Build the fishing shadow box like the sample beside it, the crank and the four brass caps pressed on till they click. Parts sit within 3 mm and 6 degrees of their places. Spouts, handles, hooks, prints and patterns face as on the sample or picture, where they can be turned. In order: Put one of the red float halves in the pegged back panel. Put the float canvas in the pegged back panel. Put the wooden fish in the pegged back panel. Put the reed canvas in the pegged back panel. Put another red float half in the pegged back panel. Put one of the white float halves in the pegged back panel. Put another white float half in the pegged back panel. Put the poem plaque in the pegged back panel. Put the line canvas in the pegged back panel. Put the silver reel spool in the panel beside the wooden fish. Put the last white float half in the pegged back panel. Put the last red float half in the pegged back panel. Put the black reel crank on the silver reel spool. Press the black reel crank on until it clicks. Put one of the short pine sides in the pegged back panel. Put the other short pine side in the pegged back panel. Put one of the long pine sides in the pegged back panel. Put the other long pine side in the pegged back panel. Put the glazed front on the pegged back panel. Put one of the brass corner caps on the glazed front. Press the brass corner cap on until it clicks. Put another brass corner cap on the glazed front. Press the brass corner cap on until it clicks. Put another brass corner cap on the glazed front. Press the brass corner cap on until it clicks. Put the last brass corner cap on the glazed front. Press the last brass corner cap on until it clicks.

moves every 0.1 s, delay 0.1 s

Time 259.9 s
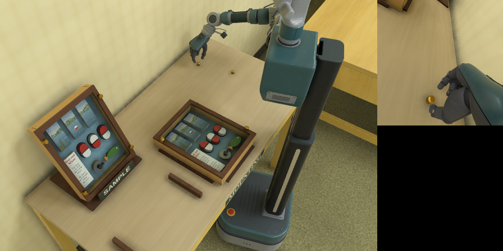C551 R513828625499600499418499443021t515522625i516572626m506543574r490540566l478539559e605756616

hold
hold
hold
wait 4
R501502499500500499500t500505500i500493500
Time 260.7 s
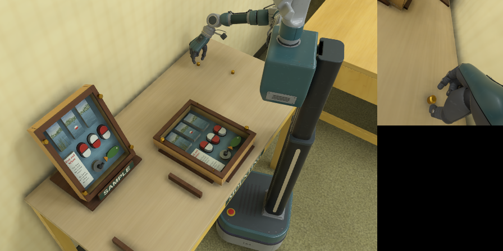C551 R513828625499600500417499444021t515522625i516572626m506543574r490540566l478539559e605756616

R501505500
R501508499t500505500i500493500
R501509499t500505500i500493500
R501508498t500505500i500493500
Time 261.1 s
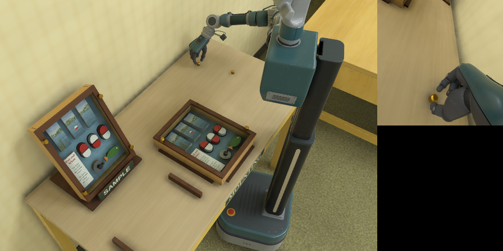C551 R513831625500600500417500444011t515528625i516564626m506543574r490540566l478539559e604758615

R500506499t500505500i501492500
R500503499t500505500i501492500
R501502499t500504499i501494498
Rt501508497i501491496m500500498r500501498l501500499
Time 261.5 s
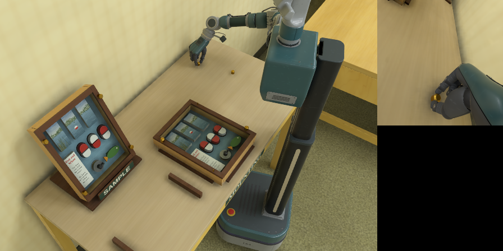C551 R513833625500600500417500444006t515530625i516559627m506543574r490540566l478539559e603759615

Rt501513495i502488494m500500497r500500497l501501497
Rt501512496m500500497r500500497
Rm500500497r500500497l501500498
Rt501511497m500500497r500500497l500500498
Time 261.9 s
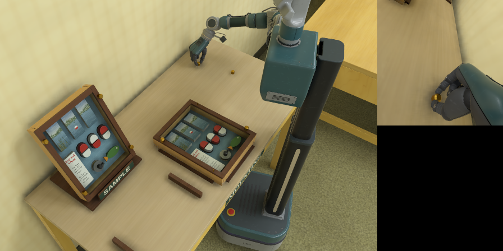C551 R513833625500600500417500444005t515531624i516558625m506543570r490540562l479540556e603759614

R501494499m500500497r500500497l500500498
R501486498
R500473497m500500497r500501497l500501498
R500463493
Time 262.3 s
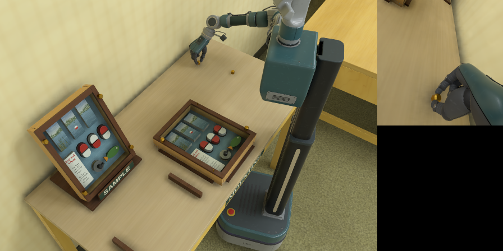C551 R513828625500600500417500444005t515531624i517558625m506544567r490540559l479540554e605756616

R500455485t502511497i501489496m500500497l500501498
R500453471r499501498l500501498
R500460456e510467510
R499472445m500501498r500501499
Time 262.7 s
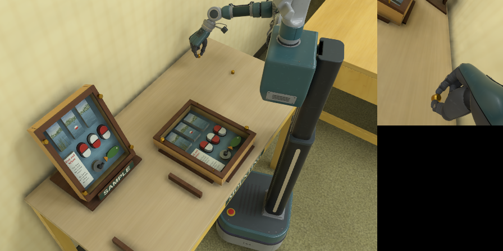C551 R513811615500600500417500444005t516531624i516558625m506544564r490542556l478542551e609744620

R499486438500500500500
R498494435
R498499434500500500500
R498500434
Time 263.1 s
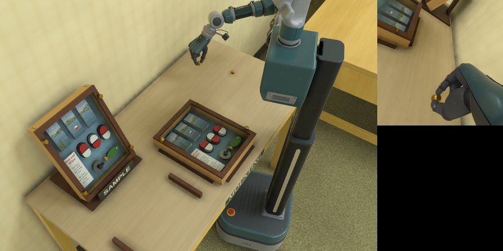C551 R512807590500600501418501443006t516531624i516558625m506545563r490542556l478542551e609744620

R499500434
R499499434
R498500434
R498501434
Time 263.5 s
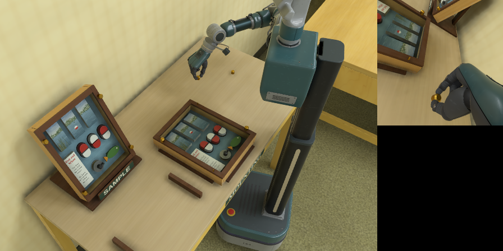C551 R511808564500600500418501443006t516531624i516558625m506545563r490542556l478542551e603758615

R499503438
R499506445
R500511457501501500500
R500516472
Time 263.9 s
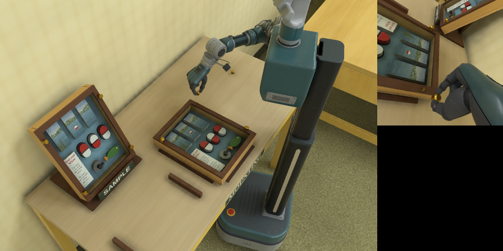C551 R510810543501600501417501444006t516531624i516558625m506545563r490542556l478542551e594774605

R501515485
hold
hold
hold
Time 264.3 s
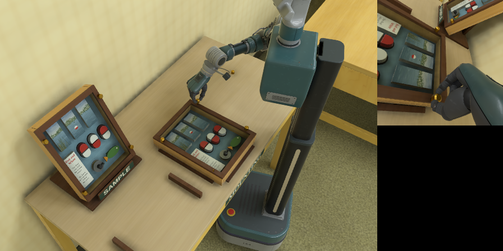C551 R510814539501600501417501444006t516531624i516558625m506545563r490542556l478542551e594777602

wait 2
R500501499501500500500
R500502499502500499500
R501503498502500499500
R501505498
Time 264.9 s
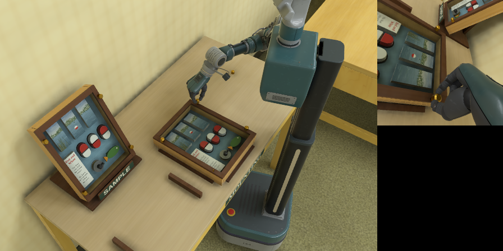C551 R510815539501600503417503444006t516531624i516558625m506545563r490542556l478542551e593778602

R501506499
R501506499
R501504499
R500503499
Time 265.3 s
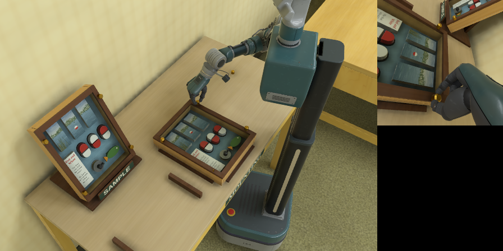C551 R510817539502600503417503444006t516531624i516558625m506545563r490542556l478542551e593778601

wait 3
Rt500506499i501494499
Rt499500500i500499500
Rt500499500i500501500
Rt500499500i500502500
Rt500498500
